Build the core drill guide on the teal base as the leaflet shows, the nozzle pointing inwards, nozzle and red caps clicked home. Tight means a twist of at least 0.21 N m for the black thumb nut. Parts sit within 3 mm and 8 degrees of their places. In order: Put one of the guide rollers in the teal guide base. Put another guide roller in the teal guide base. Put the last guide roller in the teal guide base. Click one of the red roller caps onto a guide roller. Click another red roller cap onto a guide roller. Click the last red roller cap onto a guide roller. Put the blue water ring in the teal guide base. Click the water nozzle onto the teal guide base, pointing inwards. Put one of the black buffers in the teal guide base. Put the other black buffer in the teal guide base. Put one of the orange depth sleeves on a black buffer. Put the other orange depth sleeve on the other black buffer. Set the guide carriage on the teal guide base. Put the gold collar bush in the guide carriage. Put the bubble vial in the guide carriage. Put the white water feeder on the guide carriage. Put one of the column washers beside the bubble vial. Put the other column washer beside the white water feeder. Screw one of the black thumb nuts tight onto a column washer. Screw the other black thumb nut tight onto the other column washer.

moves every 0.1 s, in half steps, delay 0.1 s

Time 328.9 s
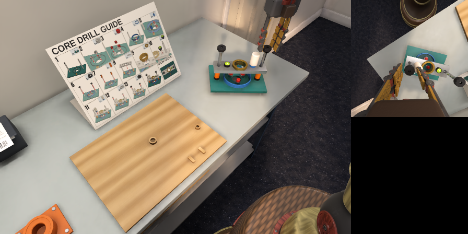C551 R578630440500600500408500462044e575520342

R500496497501390499500
R498496496500388500500
R500496497500388500500
R500496497500388500500
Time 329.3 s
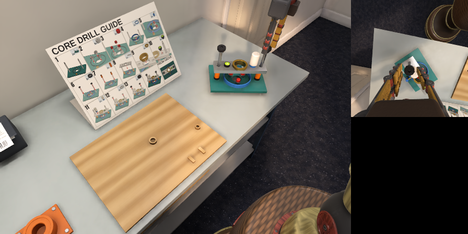C551 R578630440500600501462501407044e575520341

R500496497500390500500
R500496497500390500500
R500496497500388500500
R500496497501388499500
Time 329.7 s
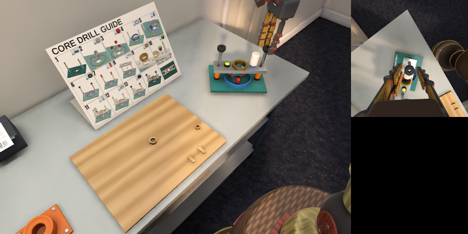C551 R578630440500600500549501413044e575520342

R500496497501388499500
R500496497500390500500
R500496497499390499500
R500496497500388497500
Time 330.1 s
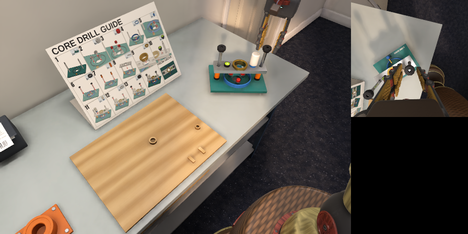C551 R578630440500600500596500473044e575520342

R500496497501388499500
R500496497500390500500
R501496496500390500500
R500498497500388500500
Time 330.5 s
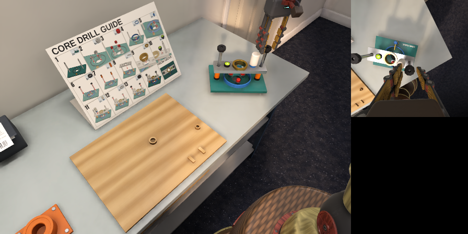C551 R578630440500600501591500541044e575520341

R500496497500388500500
R500496497501390499500
R500496497501390499500
R500496497500388500500
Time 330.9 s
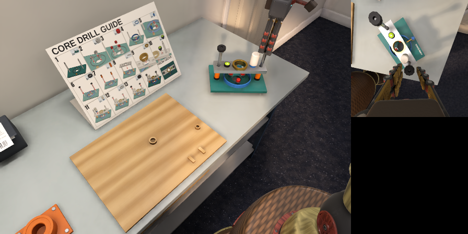C551 R578630440500600501535499594044e575520341

R500496497500388500500
R500496497501388499500
R500496497501390499500
R500496497500390500500
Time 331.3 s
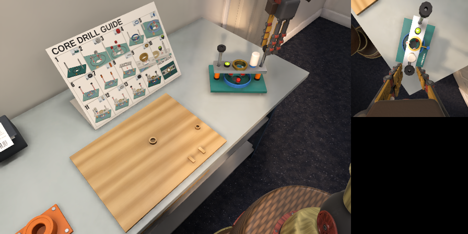C551 R578630440500600501449499586044e575520341

R500496497500390500500
R500496497500412500500
R500496497501454499500
hold
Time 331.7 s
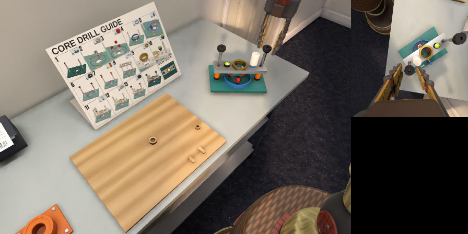C551 R578630440500600501414500551044e575520342

hold
R500496497500500500460
R500496497500500500460
R500496497500500500460
hold
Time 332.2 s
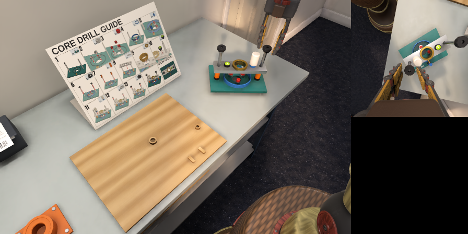C551 R578630440500600501414500550039e575520341

R500496497500500500462
hold
hold
hold
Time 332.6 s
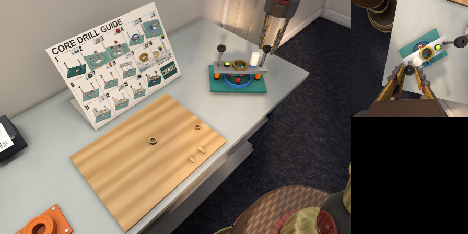C551 R578630440500600501413500550030e575520342

R501496496500524500500
R501496496500566500500
R501496496500598500500
R501496496500610500500
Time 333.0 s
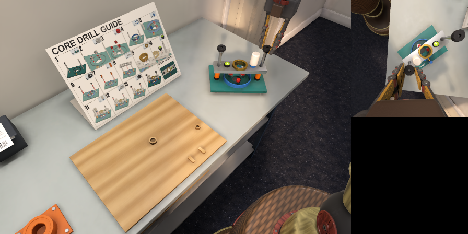C551 R578630440500600501432500573030e575520341

R498496496500612500500
R498496496501612501500
R498496496501612501500
R498496496501610501500
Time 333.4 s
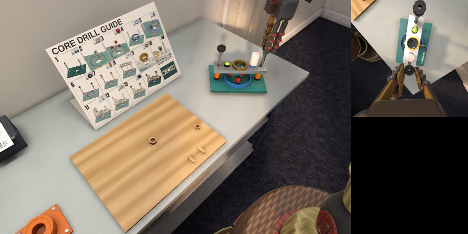C551 R578630440500600501514499599030e575520341

R500496497501610501500
R500496497501612501500
R500496497501612501500
R500496497500610500500
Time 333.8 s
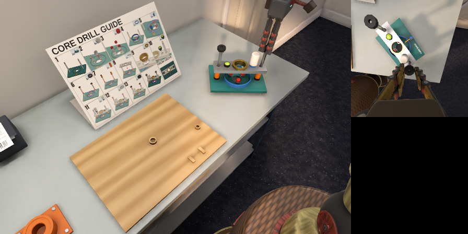C551 R578631440500600501580500559030e575520341

R500496497500610500500
R500494497501612501500
R500494497501612501500
R500494497501612501500
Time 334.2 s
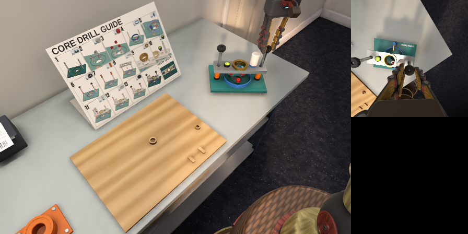C551 R578631440500600501600500495031e575520341

R500496497500612500500
R500496497501614501500
R500496497501614501500
R499496499501612501500
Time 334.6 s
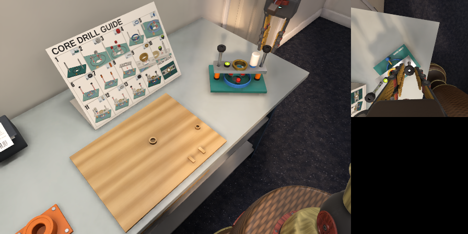C551 R578630440500600501559501419031e575520341

R500496497500588500500
R500496497500548500500
hold
hold
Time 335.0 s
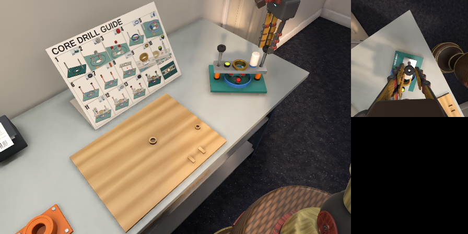C551 R578630440500600500523500403031e575520341

hold
R499496499501544501500
R499496499501588501500
R501496499501610501500
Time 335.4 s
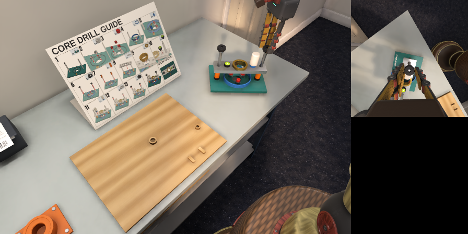C551 R578630440500600500495500400031e575520342

R500496497501612501500
R499496499501612501500
R500496497500612500500
R500496497500612500500
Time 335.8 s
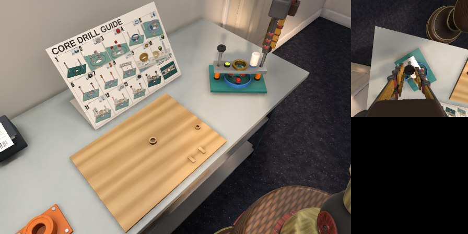C551 R578630440500600501426500433031e575520341

R500496500500604500500
R500496497500568500500
hold
R501496499503506500500
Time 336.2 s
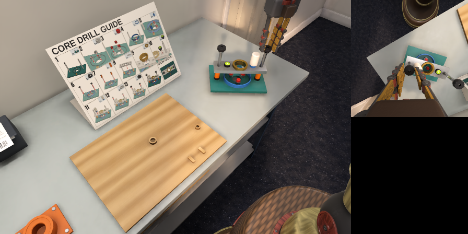C551 R578630440500600500403500476031e575520342

hold
hold
R501496499500502500513
hold
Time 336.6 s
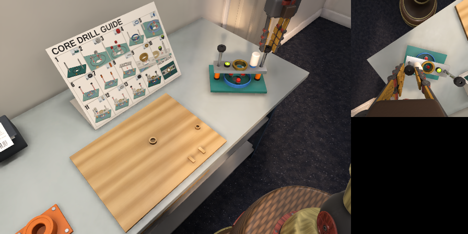C551 R578630440500600501403500477030e575520341

hold
hold
hold
R498496496
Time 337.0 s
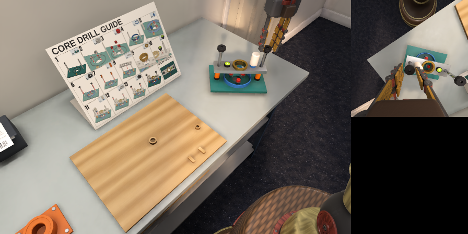C551 R578630440500600501403500478043e575520341

hold
hold
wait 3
R500498497
hold
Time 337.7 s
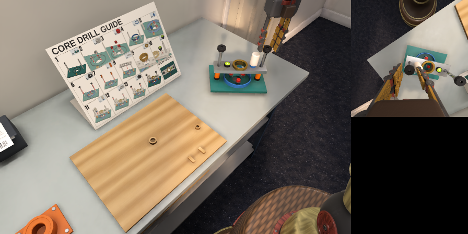C551 R578631440500600501403500478044e575520341

hold
hold
R498476496
R496454496500498500540
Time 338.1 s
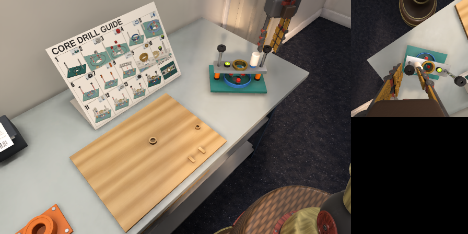C551 R578630440500600500403500478044e575520341

R487436499500496500540
R477432498500496500540
R466432498500494500540
R459432500500492500540
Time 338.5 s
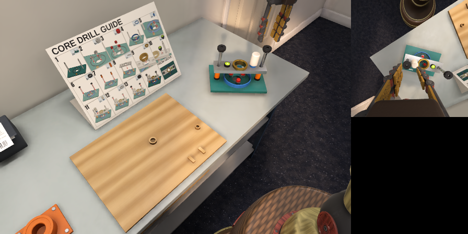C551 R572615440500600501404500474051e573517338

R463444498500494500540
R474458498500496500540
R487476496499498501540
R496490499499498501540
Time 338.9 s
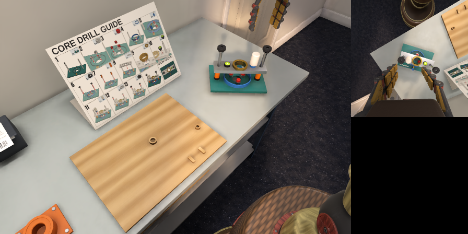C551 R568608440500600501404500471086e571515336

R500498497500500500540
R500498497500500500540
R498496496500500500534
hold
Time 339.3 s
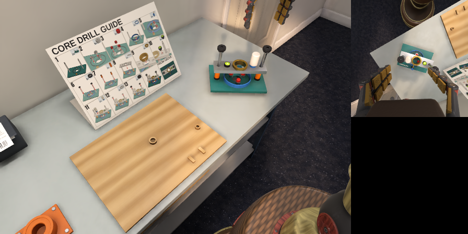C551 R568608440500600500404500471116e571515337

hold
hold
hold
hold
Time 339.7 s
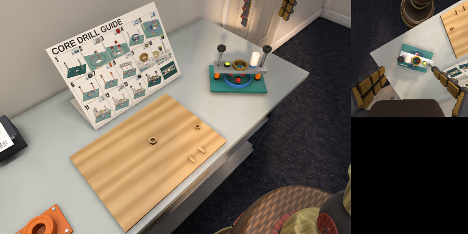C551 R568608441500600500404500471133e571515337

hold
hold
hold
hold
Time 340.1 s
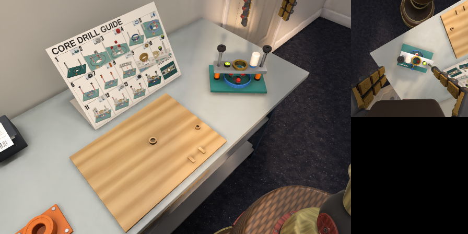C551 R568608440500600500404500471133e571515337

hold
hold
hold
hold
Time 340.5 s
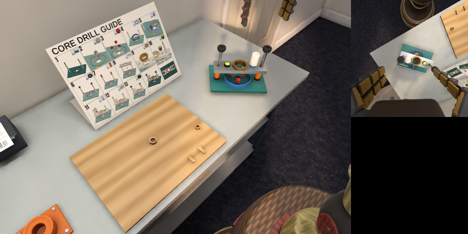C551 R568608440500600500404500471133e571515337

done
